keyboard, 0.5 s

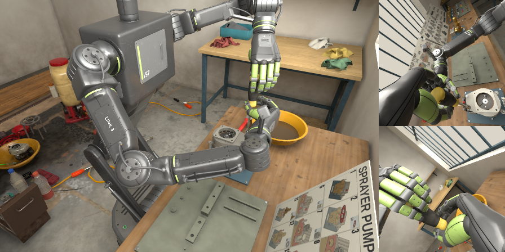R 188 388 636, -31 1 95, 95 2 31, 21, tips 15 29 124, 24 64 125, 7 65 125, -10 42 56, -22 42 51. L 183 327 643, -1 100 0, 10 0 100, 45, tips 15 -17 125, 21 -76 125, 4 -77 126, -13 -77 122, -28 -79 109. Base. Camera 1476, -1 60 80, 100 2 0

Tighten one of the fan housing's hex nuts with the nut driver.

R> x16 thumb 2 9 -6 index -1 -5 -2 middle 0 -4 -2 ring 0 1 0 L> x11 thumb -1 -6 0 index 0 5 0 middle 0 6 0 ring 1 6 0 little 0 4 0
